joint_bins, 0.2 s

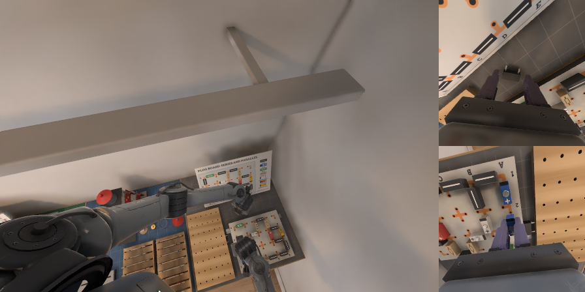R joints -7 17 -45 89 -20 -70 19, 235 -76 62, 0 0 -100, -74 68 0, 15. L joints 29 1 -63 44 -43 -50 -87, 395 15 41, 0 1 -100, -4 -100 -1, 52. Torso joints 786. Base. Camera 216 36 1020, 42 26 -87, 54 -84 0

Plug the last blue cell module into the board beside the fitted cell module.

129 128 127 126 129 129 128 0 128 128 128 128 128 128 128 141 128 128 128 128
